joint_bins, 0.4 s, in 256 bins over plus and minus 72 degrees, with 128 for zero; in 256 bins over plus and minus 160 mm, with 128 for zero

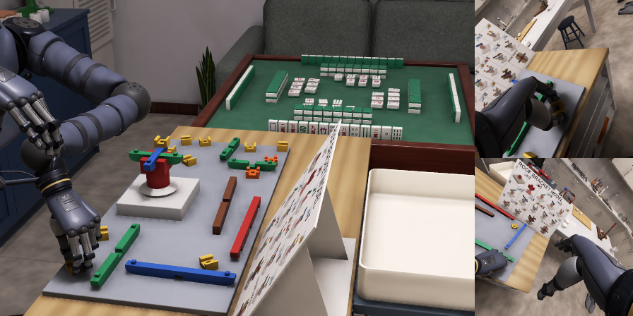R joints 93 77 -51 123 87 -98 43, 424 -334 329, 0 0 -100, 100 0 0, 96, tips 15 -12 123, 21 106 124, 4 106 125, -13 107 122, -28 104 102. L joints 70 -8 -93 95 33 -80 75, 411 -220 32, 4 -2 -100, -85 52 -4, 27, tips 15 -23 124, 24 -65 126, 6 -66 126, -10 -40 66, -21 -39 59. Torso joints 609. Camera 1033 -1199 743, -26 87 -41, 96 28 -2

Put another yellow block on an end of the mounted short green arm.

128 128 128 128 128 128 128 255 128 128 128 128 128 128 128 128 128 128 128 128 128 128 128 129 128 129 129 129 127 128 29 128 121 126 127 131 127 128 130 127 128 128 124 128 127 125 128
